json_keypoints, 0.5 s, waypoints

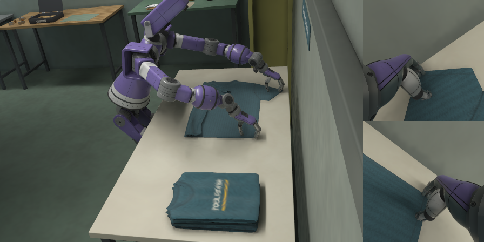R 614 -309 816, 0 0 -100, 100 -1 0, 51, tips 15 14 124, 21 80 125, 4 80 125, -13 80 121. L 735 185 816, 0 0 -100, -100 1 0, 51, tips 15 -14 124, 21 -80 125, 4 -80 125, -12 -81 122. Base. Camera 755 -1937 1858, -25 83 -50, 97 21 -13
{"right": {"points": [614.3, -309.2, 935.7, 578.9, -309.2, 815.7, 649.7, -309.8, 815.7], "thumb": [14.6, 13.7, 124.2], "index": [20.8, 79.5, 125.1], "middle": [3.9, 79.5, 125.0], "ring": [-12.7, 80.0, 121.5]}, "left": {"points": [735.1, 184.9, 936.3, 699.4, 185.2, 816.4, 770.4, 184.7, 816.3], "thumb": [14.7, -13.9, 124.2], "index": [20.8, -79.7, 125.4], "middle": [4.0, -80.2, 124.8], "ring": [-12.3, -80.6, 122.1]}, "base": [0.0, 0.0, 0.000]}

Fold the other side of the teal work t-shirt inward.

{"right": {"points": [607.1, -309.6, 932.7, 580.0, -309.9, 812.7, 634.5, -309.9, 812.8], "thumb": [15.0, 21.3, 124.2], "index": [20.8, 71.1, 125.2], "middle": [3.9, 71.0, 124.9], "ring": [-12.7, 70.0, 121.5]}, "left": {"points": [727.5, 185.1, 934.1, 700.6, 184.8, 814.0, 755.1, 185.0, 814.2], "thumb": [14.8, -22.7, 124.3], "index": [20.7, -70.6, 125.4], "middle": [4.1, -72.4, 125.8], "ring": [-12.3, -70.0, 121.4]}, "base": [-0.2, 0.0, 0.000]}
